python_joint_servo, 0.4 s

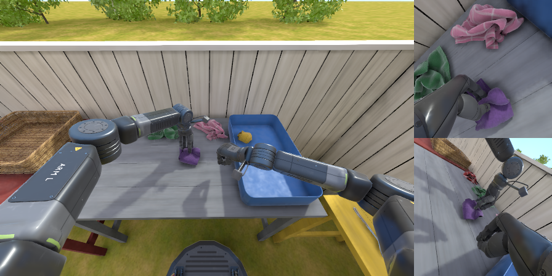R joints 58 47 -76 116 40 -43 33, 457 -64 868, 17 17 -97, 69 68 24, 0, tips 14 40 123, 22 49 125, 5 50 124, -13 51 122, -28 53 109. L joints 84 14 -101 55 87 -71 45, 561 89 825, -53 -1 -85, -85 -3 53, 4, tips 16 -35 124, 21 -54 126, 6 -54 127, -13 -49 123, -28 -49 109. Torso joints 294. Base. Head 0 43. Camera 95 -1 1387, 70 0 -71, 0 -100 0
right.servo_j([1.018, 0.815, -1.327, 2.018, 0.698, -0.752, 0.568])
right.gripper.move(0.000)
right.move_thumb(0.014, 0.040, 0.123)
right.move_index(0.022, 0.049, 0.125)
right.move_middle(0.005, 0.050, 0.124)
right.move_ring(-0.013, 0.051, 0.122)
right.move_little(-0.028, 0.053, 0.109)
left.servo_j([1.472, 0.245, -1.765, 0.960, 1.520, -1.243, 0.778])
left.gripper.move(0.004)
left.move_thumb(0.016, -0.035, 0.124)
left.move_index(0.021, -0.054, 0.126)
left.move_middle(0.006, -0.054, 0.127)
left.move_ring(-0.013, -0.049, 0.123)
left.move_little(-0.028, -0.049, 0.109)
torso.move(0.294)
base.move(0.000, 0.000, 0.000)
head.move(0.000, 0.750)

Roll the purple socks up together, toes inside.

right.servo_j([1.018, 0.816, -1.327, 2.018, 0.699, -0.751, 0.568])
right.move_thumb(0.014, 0.043, 0.122)
right.move_index(0.022, 0.050, 0.125)
right.move_middle(0.005, 0.049, 0.124)
right.move_ring(-0.013, 0.050, 0.122)
right.move_little(-0.028, 0.054, 0.109)
left.servo_j([1.507, 0.318, -1.860, 1.164, 1.345, -1.065, 0.998])
left.gripper.move(0.000)
left.move_thumb(0.020, -0.071, 0.106)
left.move_index(0.019, -0.033, 0.116)
left.move_middle(0.005, -0.041, 0.120)
left.move_ring(-0.012, -0.046, 0.122)
